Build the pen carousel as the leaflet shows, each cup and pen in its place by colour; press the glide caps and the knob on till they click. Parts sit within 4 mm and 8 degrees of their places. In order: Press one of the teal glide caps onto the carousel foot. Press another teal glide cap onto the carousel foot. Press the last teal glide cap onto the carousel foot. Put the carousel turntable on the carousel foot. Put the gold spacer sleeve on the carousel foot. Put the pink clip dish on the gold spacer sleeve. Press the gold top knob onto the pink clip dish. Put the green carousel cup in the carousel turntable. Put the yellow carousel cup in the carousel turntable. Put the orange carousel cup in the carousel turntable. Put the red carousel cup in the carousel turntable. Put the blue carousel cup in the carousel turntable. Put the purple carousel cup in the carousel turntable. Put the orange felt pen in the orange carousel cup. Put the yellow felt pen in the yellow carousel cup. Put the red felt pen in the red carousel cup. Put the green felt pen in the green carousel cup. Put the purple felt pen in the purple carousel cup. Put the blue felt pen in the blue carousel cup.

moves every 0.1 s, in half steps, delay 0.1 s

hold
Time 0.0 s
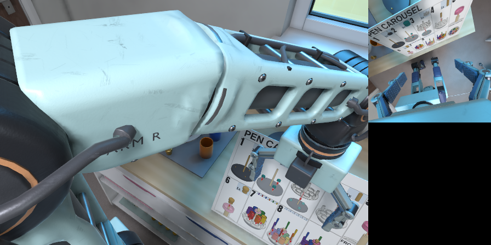C548 R547620309500600500573500432138e475520270

E500504
E500512
E500516
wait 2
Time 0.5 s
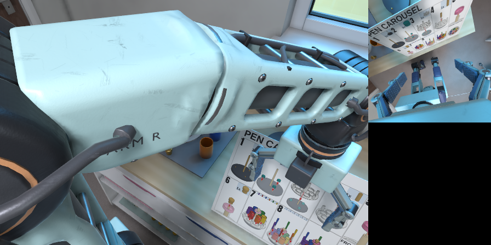C548 R547620309500600500573500432138e475520270

hold
hold
hold
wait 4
Re503500492
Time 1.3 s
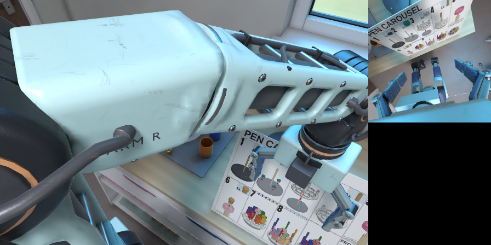C548 R547620309500600500573500432138e475520270

hold
Re506500489
hold
Re506500489
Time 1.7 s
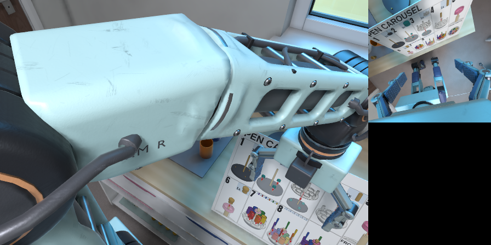C548 R547620309500600500573500432138e476520268

hold
hold
hold
hold
B500502501
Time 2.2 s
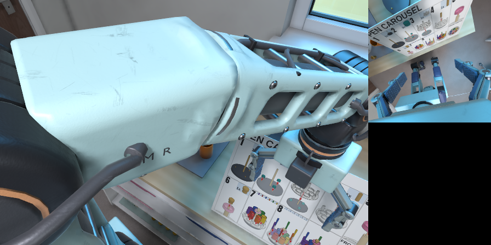C548 R547620309500600500573500432138e476520267

B500506503
B501512505
B501518507
B501523510
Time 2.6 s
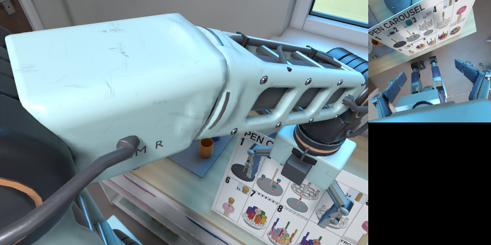C548 R545620312499600500574501433138e475520269

B502527512
B502531513
B502534514
B502535515
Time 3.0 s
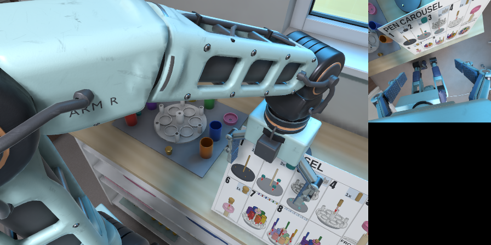C548 R535620322499600500576501435138e467520277

B502536515
B502536515
B501535515
B501533515
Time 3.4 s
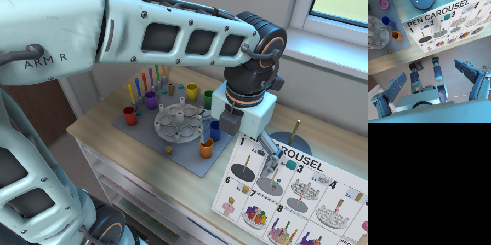C548 R522620336500600500579500439138e455520288

B502529513
B502525511
B501522509
B501517507
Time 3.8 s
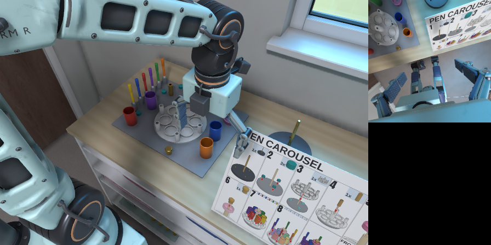C548 R509620349500600500582500442138e443520298

B501511505
B500505502
hold
hold
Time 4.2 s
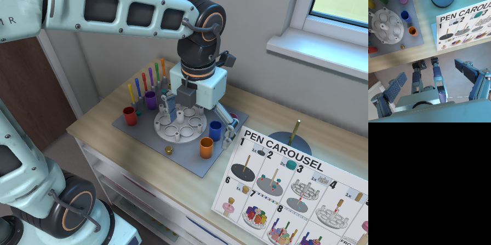C548 R505620352500600500582500443138e441520300

hold
hold
hold
R496510527502500499500
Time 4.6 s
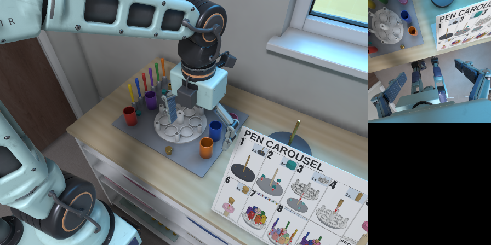C548 R505620352500600500582500443138e441520300

R494522555
R490532582503500498500
R488536596507500495500
R487538601508500494500
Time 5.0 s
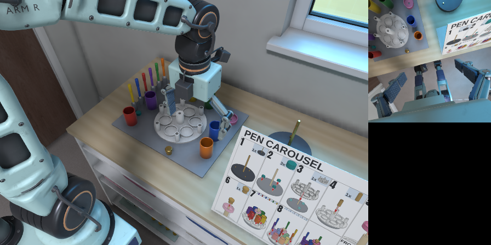C548 R503625365501600502582500443138e444520307

R486540604508500494500
R489540604508500494500
R488538603508500494500
R487538606510498493500
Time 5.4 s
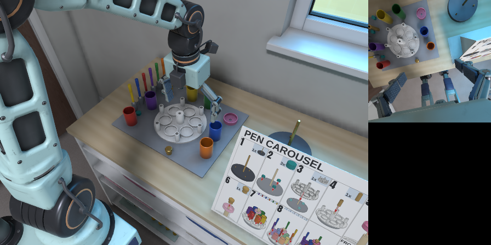C548 R501633387505600506582500443138e448521321

R487540606511498495495
R486540604511500495500
R488538603512500492462
R488538603512500492500
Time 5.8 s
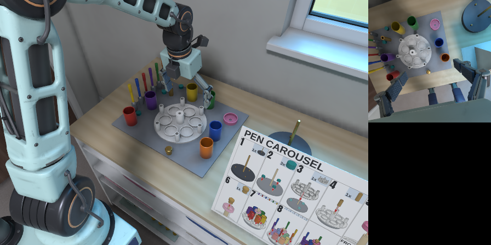C548 R498642410509599512582500443131e450526337

R489538604510500493460
R489538604510498493460
R488538603513498494460
R487538601513500494460
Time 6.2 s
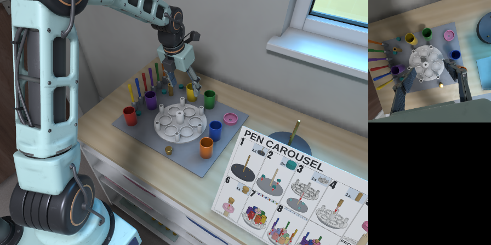C548 R495652435514597520583500444072e451536356

R488538603510500493460
R489538604510500493474
R489538602510500493500
R489542604510500493500
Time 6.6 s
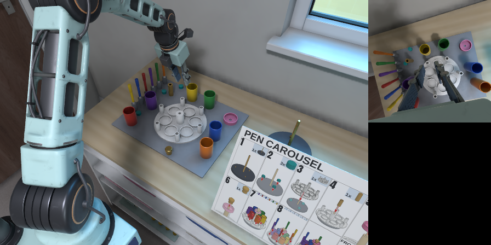C548 R492660457518595525582500443032e449548370

R488546603510500493500
R489550597511498495500
R491558593511498495500
R491568583508500494500
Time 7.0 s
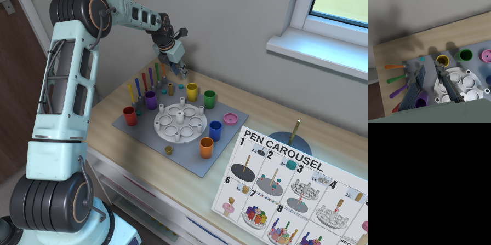C548 R490670475521593530583500444032e448560380

R492576571507500495500
R495570547507500495500
R500554522
R500526507
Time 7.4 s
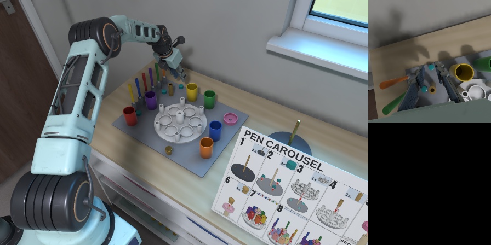C548 R488685488524591533582499443032e447580390

R501508502
hold
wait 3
R503500501
hold
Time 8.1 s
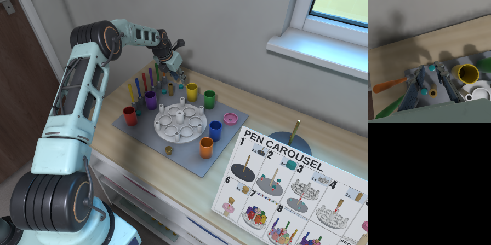C548 R488687488524591534582500443032e447582391

hold
hold
R501520497
R501540494
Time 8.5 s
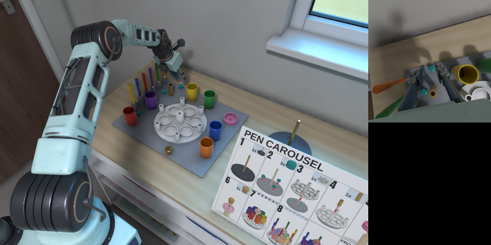C548 R488688488524591534582500443032e447582391

R501538494
R501520497
R500508500
hold
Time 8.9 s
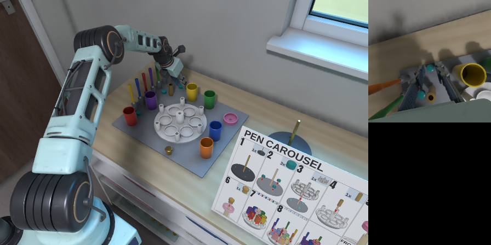C548 R489694488524591534582500443032e448585392

hold
R500500500500500500468
R500500500
hold
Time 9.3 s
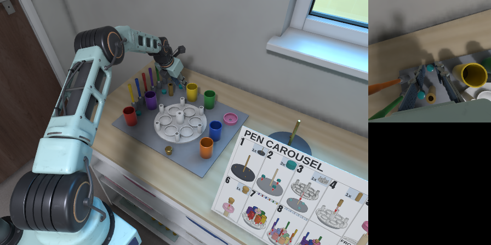C548 R489695488524591534582500443029e448586392

hold
hold
hold
hold
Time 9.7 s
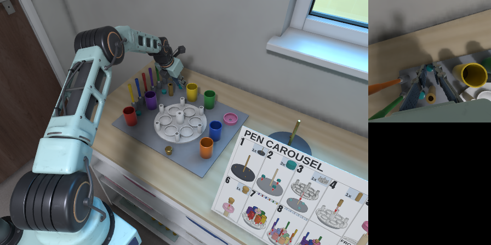C548 R489695488524591534582500443020e448586392

hold
R502474499
R503444498500504500500
R514420493500512500500
R530414484500518500500e489454483
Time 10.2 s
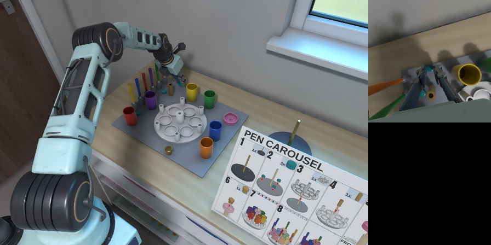C548 R489689487524591534582500442020e447582391

R555422474500520500500e502456482
R575442464500522500500e516466484
R587466458500524500500
R593482456500526500500
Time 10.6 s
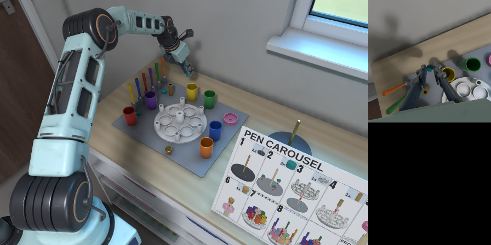C548 R500673482529591531572500431020e448573387

R592500454500526500500
R595508452500528500500
R593512451500528500500
R593514451499530498500
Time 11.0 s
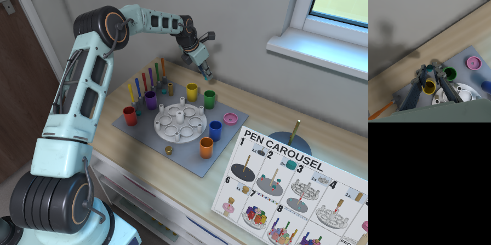C548 R520671472534591525557501418020e455572386

R590514448499530498500
R588514445499530498500
R586514441502530499500
R584514438500530500500
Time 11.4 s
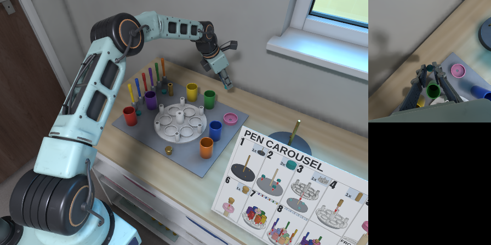C548 R540674461539591516537500407020e462577386

R583514434500530500500
R581514435500528500500
R578514430499528498500
R577514428501528497500
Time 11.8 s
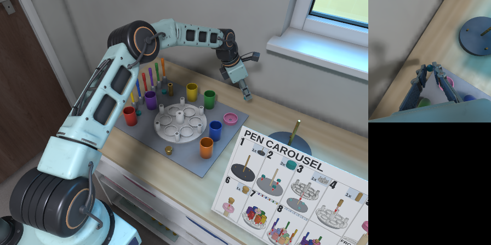C548 R558677447541591507516500401020e471581385

R574514428502526499500
R572514424500526500500
R569514424500524500500
R571514423500524500500
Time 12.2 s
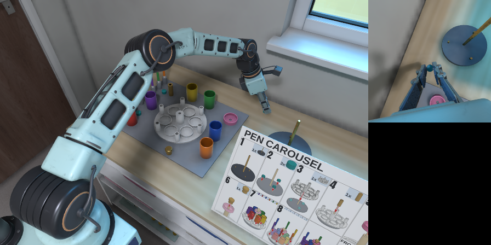C548 R574680431542591498496500400020e480585382

R571514423500522500500
R567514425500518500500
R553510442499514498500
R538506460499510498500
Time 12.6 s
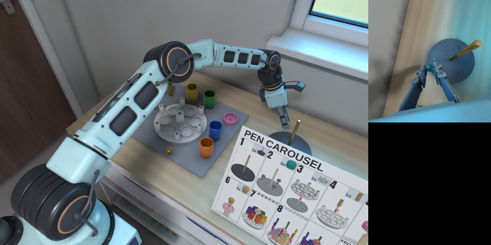C548 R591684412541591491478500402020e492590376

R518504480
hold
hold
hold
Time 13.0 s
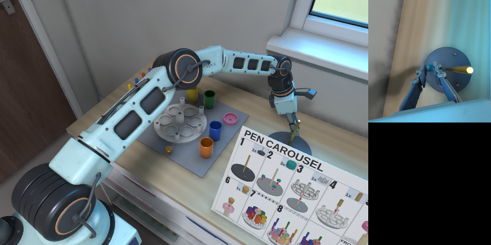C548 R594684409541591489475500403020e494592375

R496510505
R492520510
R494522509
R498520504
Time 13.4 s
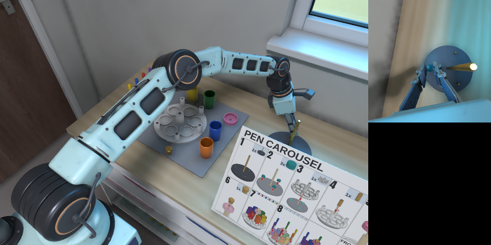C548 R593686410541590489475500403020e494593375

R500516500
R500514500503500501500
R500514500
R500518500
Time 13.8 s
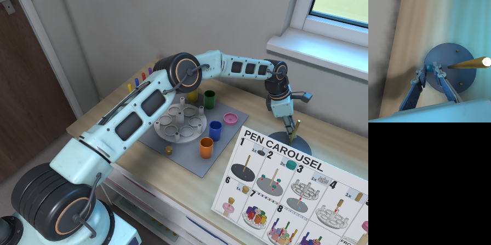C548 R593690410541590490475500403020e494595375

R498522501
R497516499
R497522499
R497526499
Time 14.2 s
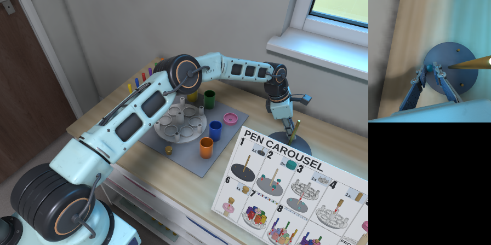C548 R593692410542590490475501403020e494596376

R497528499
R497528499499500503500
hold
hold
R498514501
